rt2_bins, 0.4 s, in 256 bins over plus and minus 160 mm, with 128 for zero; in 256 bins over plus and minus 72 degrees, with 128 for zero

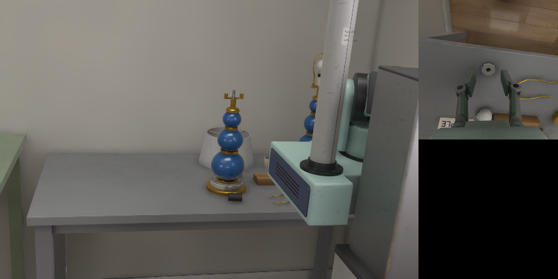R 526 -156 767, 0 1 -100, -18 98 1, 50. Base. Camera -983 609 1412, 94 -20 -29, -18 -98 7

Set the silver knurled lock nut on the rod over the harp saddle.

0 129 128 123 128 128 128 122 128 128 128
